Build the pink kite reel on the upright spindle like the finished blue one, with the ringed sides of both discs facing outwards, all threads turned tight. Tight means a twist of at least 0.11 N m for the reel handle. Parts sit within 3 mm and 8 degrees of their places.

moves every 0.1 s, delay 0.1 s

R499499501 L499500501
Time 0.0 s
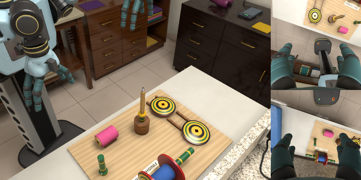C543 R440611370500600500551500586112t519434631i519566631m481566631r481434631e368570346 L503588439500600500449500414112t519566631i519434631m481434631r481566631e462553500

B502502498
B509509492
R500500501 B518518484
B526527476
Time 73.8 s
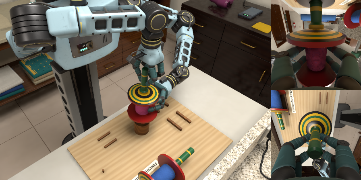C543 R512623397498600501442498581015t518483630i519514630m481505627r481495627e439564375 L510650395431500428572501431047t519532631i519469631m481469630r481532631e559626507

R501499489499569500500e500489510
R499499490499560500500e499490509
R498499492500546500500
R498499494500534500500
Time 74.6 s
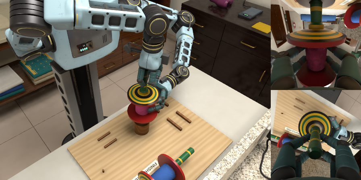C543 R513623392499600501543499590015t518483630i519514630m481505627r481495627e438558380 L510650395431500428572501431047t519532631i519469631m481469630r481532631e559626507

R497499497500522500500
R496499497500521500500
R496499498500521501500
R496499498500520501500
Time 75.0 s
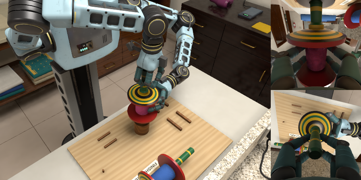C543 R513623391500600502563499578015t518483630i519514630m481505627r481495627e437557381 L510650395431500428572501431047t519532631i519469631m481469630r481533631e559626507

R497499499500515500500
R497498499
hold
hold
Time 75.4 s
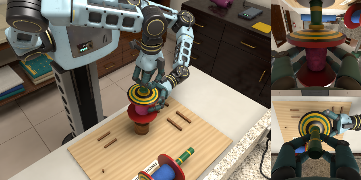C543 R512623390500600502575499567015t518483630i519514630m481505627r481495627e437556382 L510650395431500428572501431047t519532631i519469631m481469630r481533631e559626507

Rt501528485i499459470
hold
R498499500500503500500i499459470
R497499500500508501500i499459470 Lt500481496i501532488m501532488r501466487
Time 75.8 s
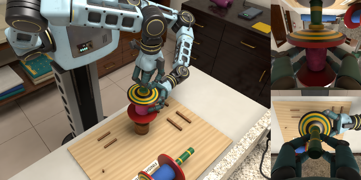C543 R512623390500600502575499566015t519483630i519514630m481505627r481495627e436556382 L509650395431500428572501431047t519532631i519469631m481469630r481533631e559626507

R497499499500512501500i499459470
R497499499500515500500i499459470 Li501532489m501532488r501466488
R497499499500514500500i499459470
Ri499459470
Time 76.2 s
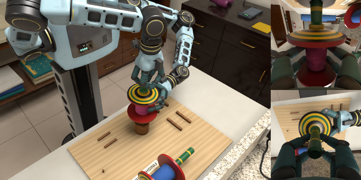C543 R512623390499600502582500557015t519483630i519514630m481505627r481495627e436555382 L509650395430500428572501430047t519532631i519469631m481470630r481533631e559626507

Ri499459470
Ri499459470
Ri499459470
Ri499459470
Rt500522490i499467480m500476483r500524484 Lt500485497i501524493m501524492r501474492
Rt500508497i499488495m500491495r500509495 Lt500495499i500508498m500509498r500491498
Rt500499500i500501500m500501500r500499500 Lt500501500i500499500m500499500r500501500
Rt500497500i500503500m500503500r500497500 Lt500503500i500497500m500497500r500503500
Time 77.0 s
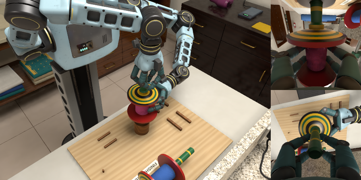C543 R511623390499600502585500552016t518483630i519514630m481505627r481495627e436555383 L509650395430500428572501430048t519533631i519469631m481469630r481533631e559626507

Rt500497500i500503500m500503500r500497500 Lt500504500i500495500m500495500r500504500
R498499500
hold
Rt500501500i500502500m500508502r500492502 Li500498500m500498500
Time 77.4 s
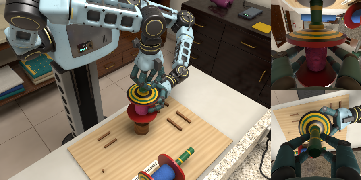C543 R511623390499600502586500552023t518479630i519518630m481508627r481492627e436555383 L509650395431500428572500431056t519537631i519464631m481465630r481537631e559626507

R498497500t500496501i500508501m500515503r500485503 L500500502t500505500i500494500m500494500r500505500
R498487500t500484501i500519501m500527503r500473503 L508499510t500515501i500484501m500483501r500515501
R498475501t500484501i500518501m500523502 L518497520r500514500
R498462501t500488500r500484501 L529496531t500510500i500489500r500511500
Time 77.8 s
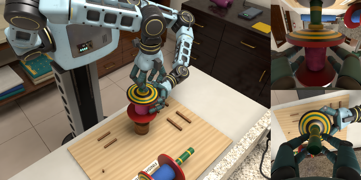C543 R511622390499600502586500552035t518474631i519525631m481522630r481478630e436554383 L510650396431500428572500431069t519543631i519458631m481458631r481542631e559625508

R498454501 L536495538
R494449497 L540495541
R490449493m500502500 L540495542
R485454489 L537495539
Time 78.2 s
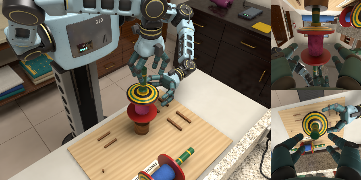C543 R511608390500600502586499552059t518462631i519537631m481537631r481463631e434552385 L520649407431500428572500431089t519553631i519448631m481447631r481553631e558620518

R484461488 L532496534
R488474491 L522497523
R493486495
hold
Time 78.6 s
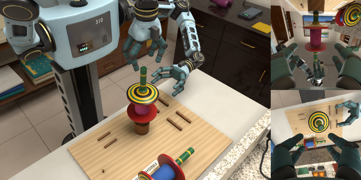C543 R507595386500600502586499552060t518462631i519537631m481538631r481463631e431550386 L531647419431500428572500431090t519553631i519447631m481447631r481553631e556616527

hold
R498499500
hold
hold
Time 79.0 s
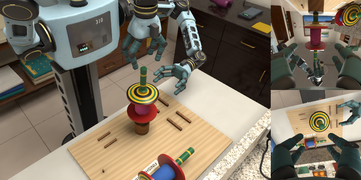C543 R507594386499600502586500552060t518462631i519537631m481538631r481463631e431550386 L533647420431500428572500431090t519553631i519447631m481447631r481553631e555615527

hold
hold
hold
hold
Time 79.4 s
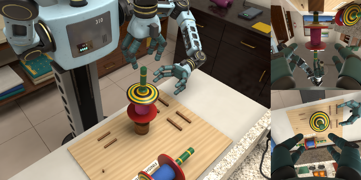C543 R507594386499600502586500552060t518462631i519537631m481538631r481463631e431550386 L533647420431500428572500431090t519553631i519447631m481447631r481553631e555615527

hold
hold
hold
hold
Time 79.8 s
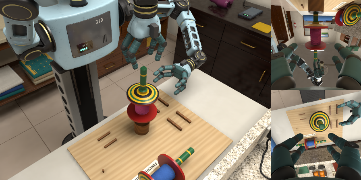C543 R507594386499600502586500552060t518462631i519537631m481538631r481463631e431550386 L533647420431500428572500431090t519553631i519447631m481447631r481553631e555615527

done
